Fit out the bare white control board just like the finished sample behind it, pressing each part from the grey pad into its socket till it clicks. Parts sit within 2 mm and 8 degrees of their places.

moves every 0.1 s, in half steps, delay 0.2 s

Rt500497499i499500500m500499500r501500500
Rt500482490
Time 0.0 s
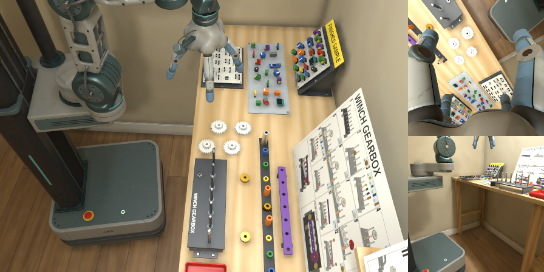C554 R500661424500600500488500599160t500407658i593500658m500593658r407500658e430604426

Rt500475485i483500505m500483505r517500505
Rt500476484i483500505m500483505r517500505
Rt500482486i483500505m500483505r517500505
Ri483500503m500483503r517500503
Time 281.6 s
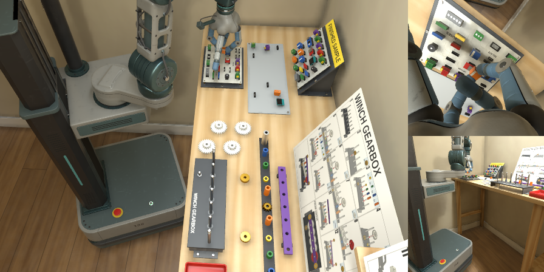C554 R516711508500600500520500598084t500374636i515500656m500477610r486500656e470618461

R492522508
R498524501
R500520500
R500510500
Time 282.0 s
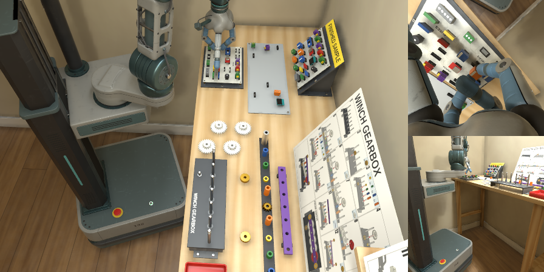C554 R513715512500600500507500600084t500374636i515500656m500477610r486500656e471618463

hold
hold
R500506500
R500514500
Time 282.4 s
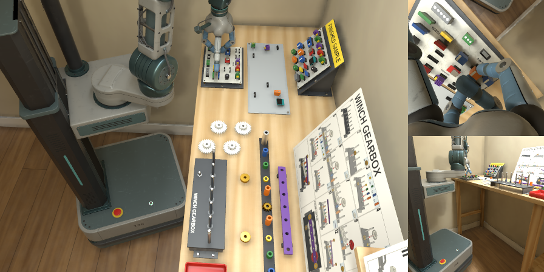C554 R513717512500600500507500600084t500374636i515500656m500477610r486500656e471618463

R500516500500498500500
R502514499
R501518497500500500500
R499520498
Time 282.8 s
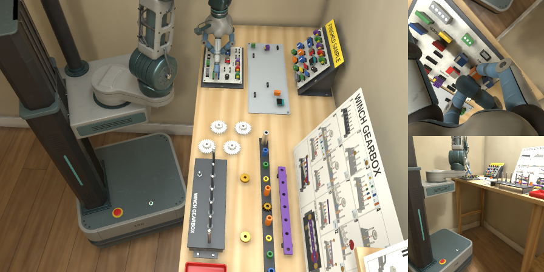C554 R513718512500600500507500600084t500374636i514500656m500477610r486500656e472619464

R500520500
R502518499
hold
hold
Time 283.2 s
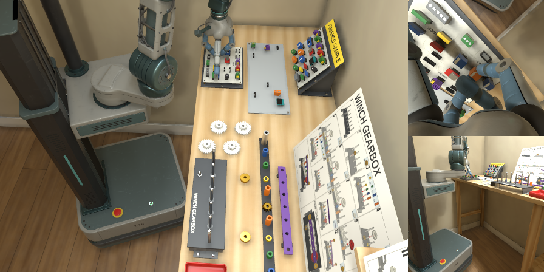C554 R513720512500600500507499600084t500374636i514500655m500477610r486500655e472619465

R499504498
R499496498
hold
hold
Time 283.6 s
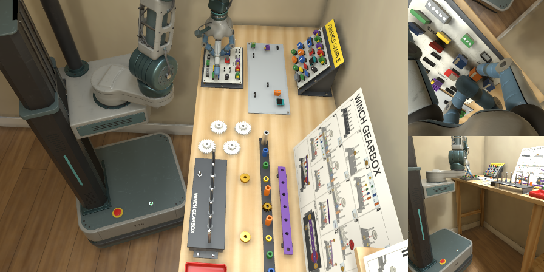C554 R513720512500600500507500600084t500374636i515500656m500477610r486500655e472619465

Ri505500499r495500499
Ri507500500r493500500
hold
Ri507500500r493500500
Ri502500501r498500501
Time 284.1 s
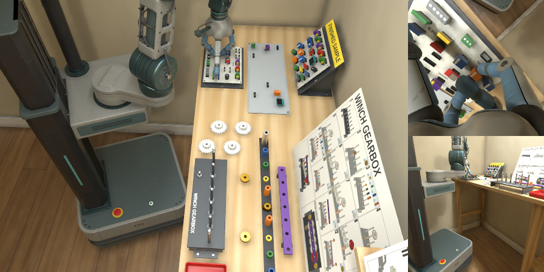C554 R513720512500600500507500600084t500374636i519500655m500477610r481500655e472619465

Ri499500501r500500501
Rr502500502
Ri498500501
hold
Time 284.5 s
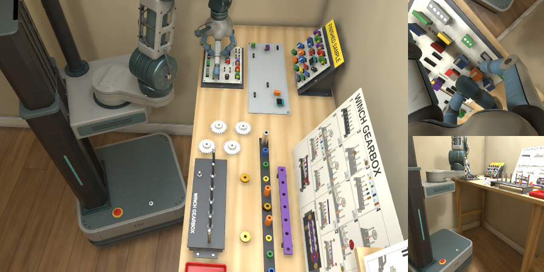C554 R513720512500600500507500600084t500374636i522500656m500477610r478500656e472619465

hold
hold
R500488500
R500476500
R502468499
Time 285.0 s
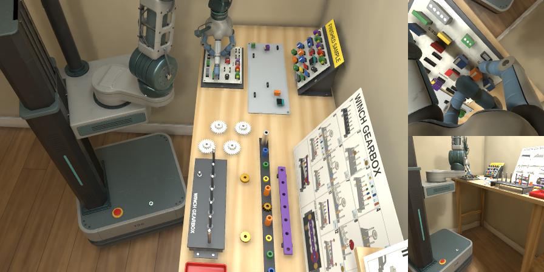C554 R513720512500600500507500600084t500374636i521500657m500477610r479500657e471619464

R507466501500504500500
R527476508500522500500
R551488513500542500500
R583498522498564501500
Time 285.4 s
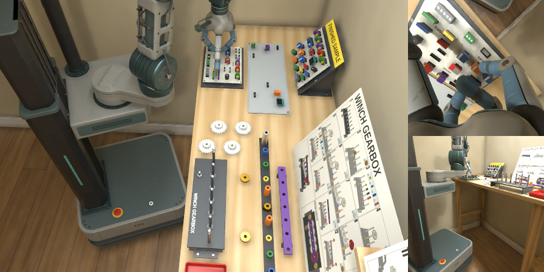C554 R514713512500600501510499599084t500374636i521500657m500477610r480500657e471618463

R604500526500584500500e567526552
R619502531500596500500e577534555
R623500529502600499500
R619502531501594497500
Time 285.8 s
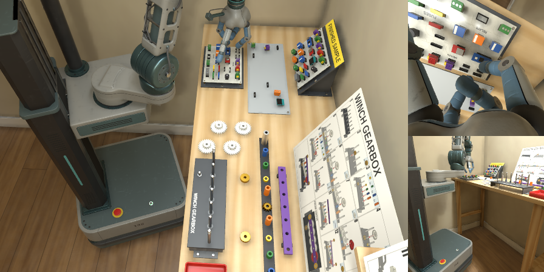C554 R533712517499600500559501581084t500374636i521500657m500477610r480500657e484623474

R607504527499584498500
R580510521499564498500
R552512515501542497500
R525508507501522497500
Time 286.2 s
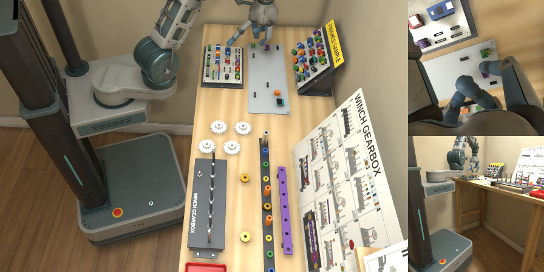C554 R557712523499600500596502526084t500374636i521500657m500477610r480500657e500633486

hold
hold
hold
R501510502
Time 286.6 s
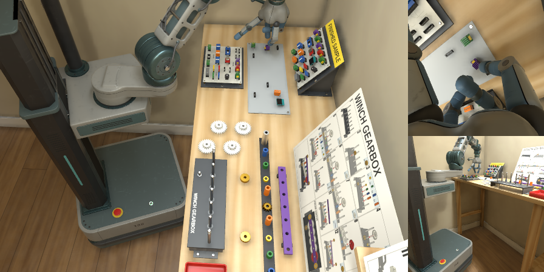C554 R562714525499600500599501512084t500374636i521500657m500477610r480500657e502635488

R501520502500498500500
R501530502
R500532500
R498526501
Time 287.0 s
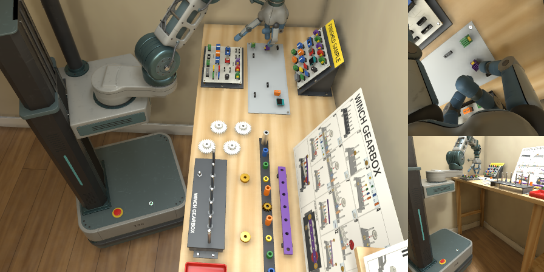C554 R562717525499600500599501513084t500374636i521500657m500477610r480500657e503636488

R500518500
R500508500
hold
hold
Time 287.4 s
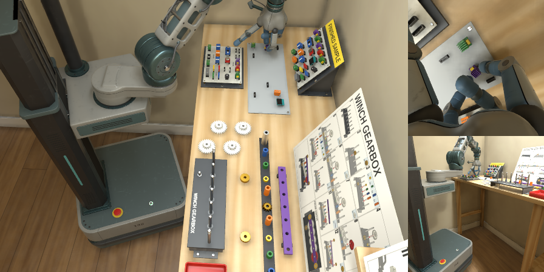C554 R562722525499600500599501513084t500374636i521500657m500477610r480500657e503637488

Ri493500500r507500500
Ri485500493r515500493
Ri485500493r515500493
Ri485500492r515500492
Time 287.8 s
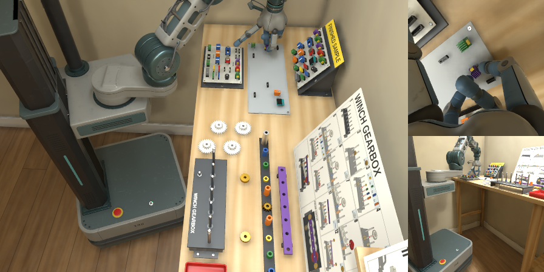C554 R562722525500600500599501513084t500374636i515500657m500477610r485500657e503636488

Ri486500492r514500492
hold
Ri486500492r514500492
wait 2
R500490500
R500478500
R500466500
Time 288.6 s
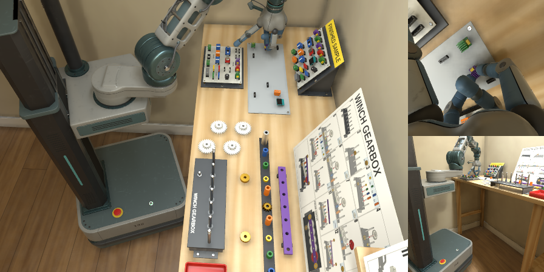C554 R562722525499600500599501513084t500374636i514500655m500477610r486500656e503636488

R497458499500496500500
R488462498500484500500
R479470496500472500500
R474482496500466500500
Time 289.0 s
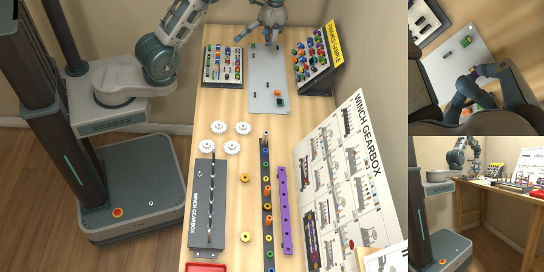C554 R561714525500600500599500516084t500374636i514500655m500477610r486500656e501634487

R474490496500466500500
R474496494500464500500
R472500494500464500500
R472500494500464500500
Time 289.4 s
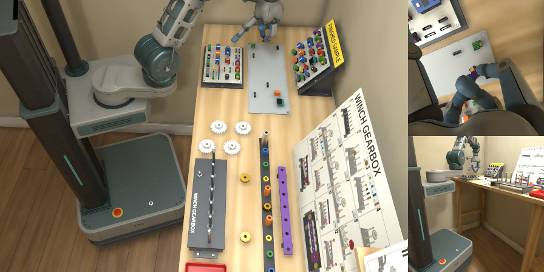C554 R556711524500600500592500540084t500374636i514500655m500477610r486500656e496630484

R472500494498464501500
R472498494498464501500
R472500496501464502500
R472500496501464502500
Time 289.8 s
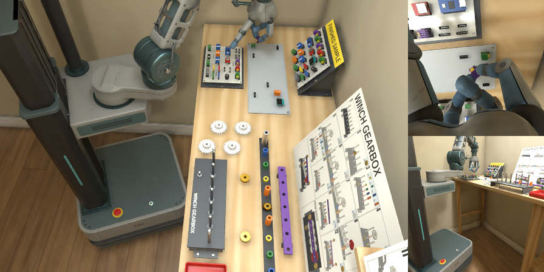C554 R550711523500600500577500564084t500374636i514500655m500477610r486500656e492628481

R474500494500464500500e486496482
R472500494500464500500
R474500494500464500500
R474498496500464500500
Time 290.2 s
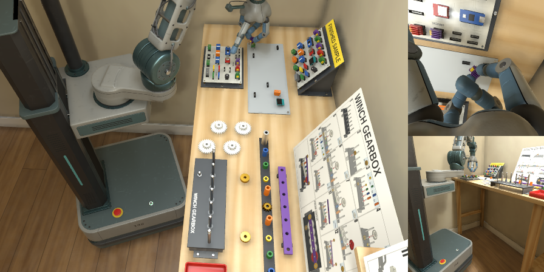C554 R544711522500600500557500582084t500374636i514500655m500477610r486500656e489626478

R472500494499464503500
R472500494499464503500
R472502496500464500500
R472504496500466500500
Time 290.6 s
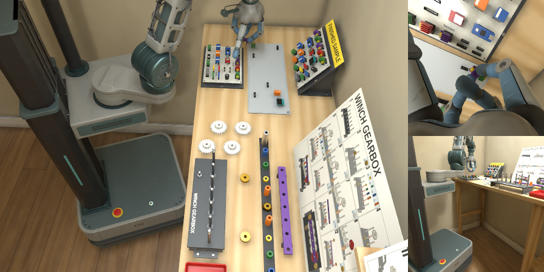C554 R538711521500600500532500595084t500374636i514500655m500477610r486500656e485624475

R476506495500470500500
R486516497500482500500
R495522498
R500522500
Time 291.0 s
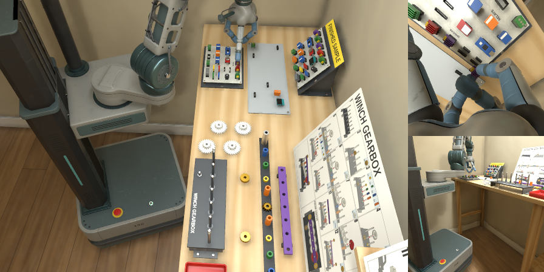C554 R532712520500600500508500600084t500374636i514500655m500477610r486500656e482623473

R500518500500500500500
R500510500
hold
hold
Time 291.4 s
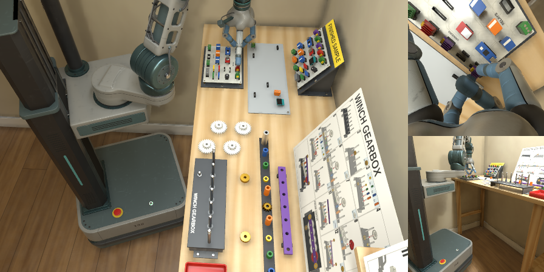C554 R532717520500600500507500600084t500374636i514500655m500477610r486500656e483624474

R500504500
R500510500
R500512500
R500512500
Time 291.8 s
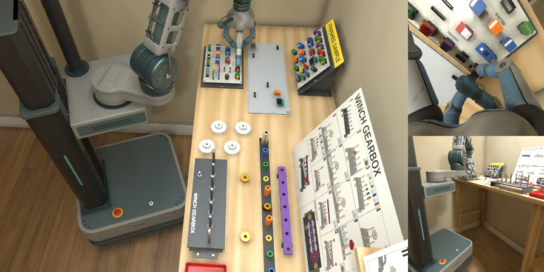C554 R532718520500600500507500600084t500374636i514500655m500477610r486500656e484624474

R500512500
R500514500
R500518500
R500522500
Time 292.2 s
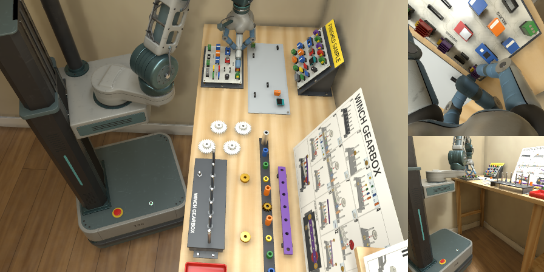C554 R532719520500600500507500600084t500374636i514500655m500477610r486500655e484624475

hold
R499512498
R499500498
R499492498
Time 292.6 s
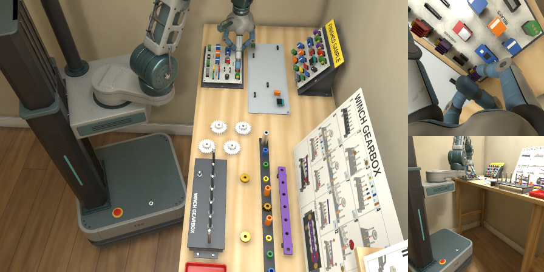C554 R532721520500600500507500600084t500374636i514500655m500477610r487500655e484625475

R500492500
hold
R500494500
hold
Ri506500499r494500499
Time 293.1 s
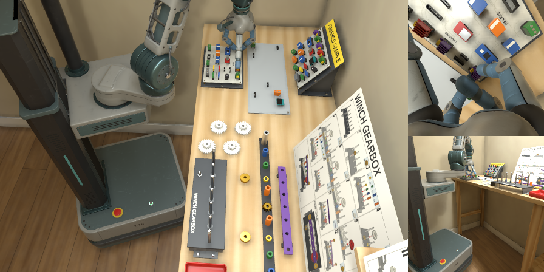C554 R532720520500600500507500600084t500374636i514500655m500477610r486500655e484624475

hold
Ri507500500r493500500
Ri507500501r493500501
Ri502500502r498500502
Ri500500502r500500502
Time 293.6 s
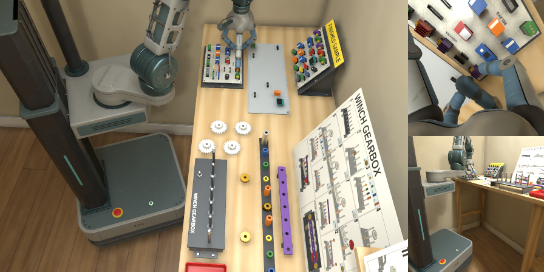C554 R532719520500600500507500600084t500374636i521500655m500477610r479500655e484624475

Ri498500502r502500502
hold
hold
hold
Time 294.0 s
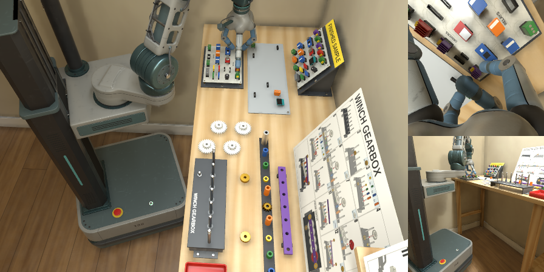C554 R532719520500600500507500600084t500374636i521500657m500477610r479500657e484624475

R500490500
R500478500
R500468500
R505466502
R522478510
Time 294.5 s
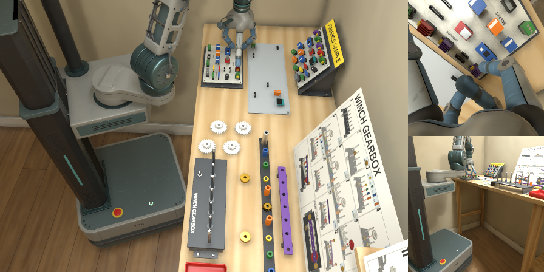C554 R532716520500600500507500600084t500374636i520500657m500477610r480500657e483623474

R539490521
R554500530
R560504534
R552508530
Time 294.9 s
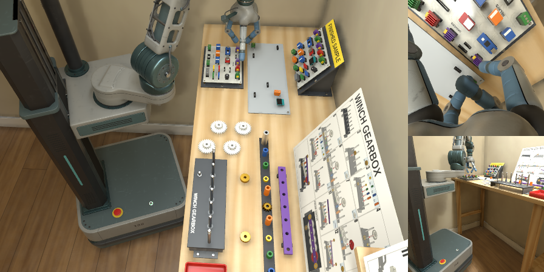C554 R538712523500600500507500600084t500374636i520500657m500477610r480500657e488626478

R540512522
R520508511
R506502504
hold
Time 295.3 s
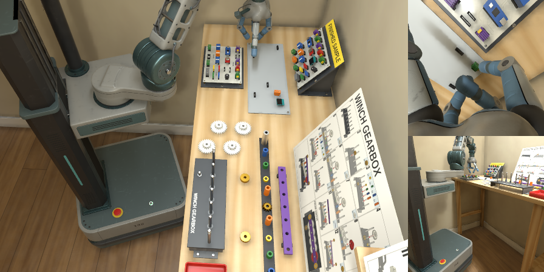C554 R548714529499600500507500600084t500374636i520500657m500477610r480500657e494631485

hold
R500512500
R500522500
R500530500
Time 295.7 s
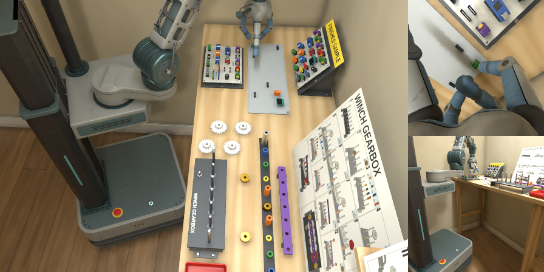C554 R548714529500600500507500600084t500374636i520500657m500477610r480500657e494631485

R500532500
R499526498
R500518500
R500508500
